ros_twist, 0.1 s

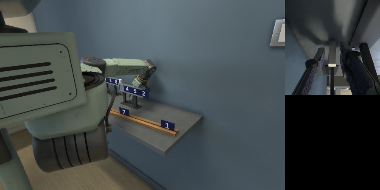R 729 520 37, -9 57 -82, -99 -17 0, 30. Base. Camera 169 -273 403, 59 73 -35, 77 -64 -4

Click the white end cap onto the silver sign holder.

twist: {linear: {x: 0.000, y: 0.000, z: 0.000}, angular: {x: 0.00, y: 0.00, z: -0.04}}
gripper: {position: 0.030}
cmd_vel: {linear: {x: 0.000, y: 0.000}, angular: {z: 0.00}}
